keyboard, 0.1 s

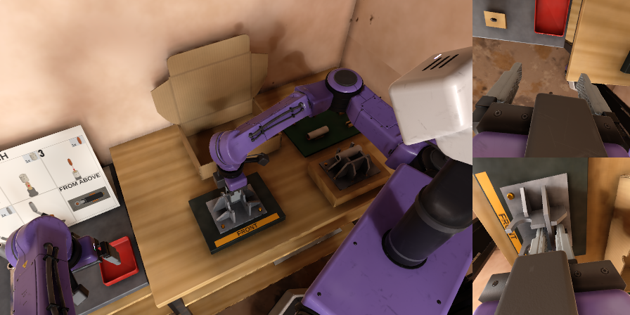R -41 776 471, -1 100 0, -43 -1 90, 19. L -350 695 238, -1 99 14, 92 -5 38, 94. Base. Camera 860, -3 79 61, 100 4 0

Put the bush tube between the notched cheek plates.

R> d4 r13 w3
